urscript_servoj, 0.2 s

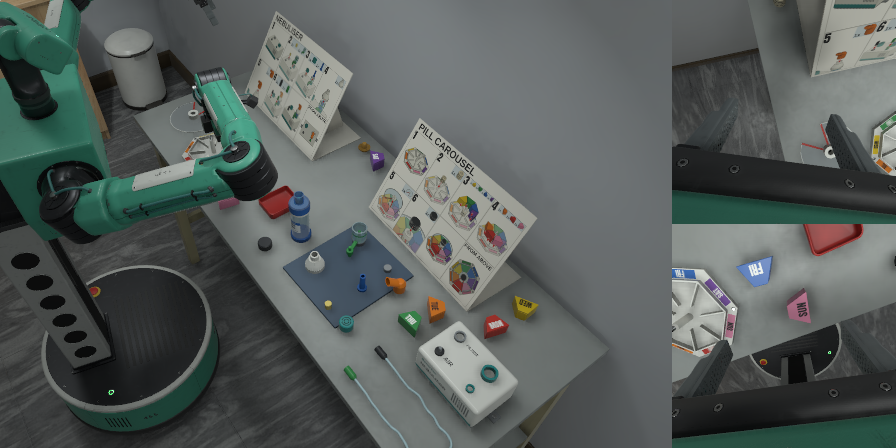R joints 111 24 -99 117 -73 81 -90, 444 -26 188, 0 1 -100, 0 -100 -1, 110. L joints 115 78 -96 99 95 -89 11, 567 517 270, 32 -6 -95, -16 -99 1, 89. Torso joints 556. Base. Camera 263 -1215 1239, 26 60 -76, 92 -39 1
servoj([1.9322, 0.4237, -1.7235, 2.0386, -1.2820, 1.4172, -1.5715]) # right
rq_move(0) # right
servoj([2.0083, 1.3656, -1.6789, 1.7208, 1.6516, -1.5475, 0.1992]) # left
rq_move(48) # left
set_torso([0.556])
set_base([0.000, 0.000, 0.0000])

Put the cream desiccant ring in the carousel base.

servoj([1.9448, 0.5563, -1.7157, 2.1128, -1.2748, 1.4515, -1.6240]) # right
servoj([1.9130, 1.2944, -1.7030, 1.6183, 1.6252, -1.4341, 0.1522]) # left
rq_move(141) # left
set_base([0.000, 0.000, 0.0002])
